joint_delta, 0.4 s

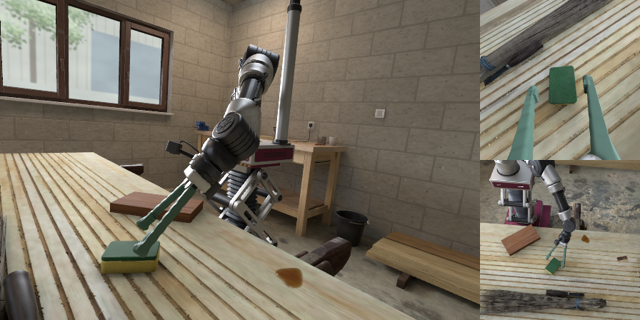R joints -51 74 -15 59 140 -41 103, 673 401 809, 60 -27 -76, -42 -91 -1, 96. Torso joints 218. Camera 872 853 1037, -69 -71 -14, -72 68 9

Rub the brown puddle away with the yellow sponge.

R519541502466492514504500
